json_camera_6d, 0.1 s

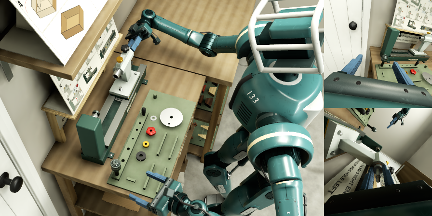R -129 -239 1551, -32 75 -58, 72 -21 -66, 25. L -65 248 1215, -82 -28 49, 54 -66 53, 86. Base. Camera 1324, 4 -59 -80
{"right": {"position": [-0.129, -0.239, 1.551], "rotation": [0.618, 0.630, 0.470, 0.718, -0.208, -0.664], "gripper": 0.025}, "left": {"position": [-0.065, 0.248, 1.215], "rotation": [-0.176, -0.700, -0.692, 0.539, -0.657, 0.527], "gripper": 0.086}, "base": [0.000, 0.000, 0.000]}

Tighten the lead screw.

{"right": {"position": [-0.128, -0.239, 1.551], "rotation": [0.878, 0.463, 0.118, 0.358, -0.473, -0.805], "gripper": 0.015}, "left": {"position": [-0.064, 0.249, 1.215], "rotation": [-0.176, -0.700, -0.692, 0.539, -0.657, 0.527], "gripper": 0.086}, "base": [0.000, 0.000, 0.000]}
